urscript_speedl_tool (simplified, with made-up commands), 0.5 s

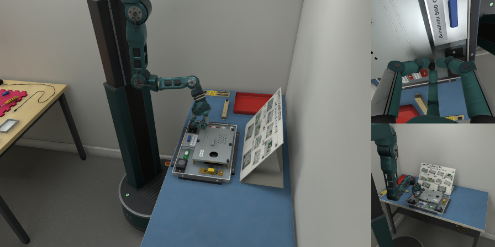R 38 974 1224, -1 100 1, -56 -1 83, 17, tips 0 -17 151, 13 8 151, -16 9 152. Base. Camera 1043, -3 62 79, 100 5 0

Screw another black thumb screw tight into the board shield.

speedl(in_tool([-0.001, -0.001, -0.002, 0.02, -0.01, -0.90]), a=5)
rq_move(236)
set_thumb([0.000, 0.009, 0.003])
set_index([-0.006, -0.003, 0.003])
set_middle([0.010, -0.005, 0.002])
set_base([0.000, 0.000, 0.000])
